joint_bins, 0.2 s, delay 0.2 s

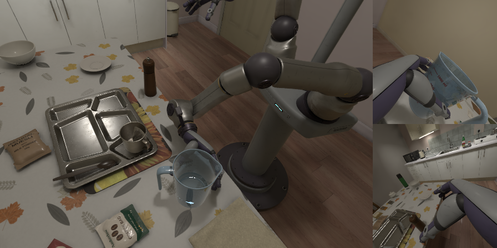R joints -30 1 124 92 -54 -15, 454 -194 1076, 73 31 -61, 37 -93 -3, 106, tips 16 -12 136, 28 115 137, 5 116 138, -18 116 134. L joints -8 74 82 -81 103 -120, 600 343 823, 51 83 -24, 85 -52 1, 106, tips 16 13 135, 29 -121 134, 5 -113 138, -17 -111 134. Camera 737 618 1379, -22 -64 -74, -96 26 7

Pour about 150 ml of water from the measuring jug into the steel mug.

128 128 128 128 128 128 255 128 128 128 128 128 128 128 128 128 128 128 128 128 128 128 128 128 128 230 128 129 129 128 129 128 128 129 128 128 128 128
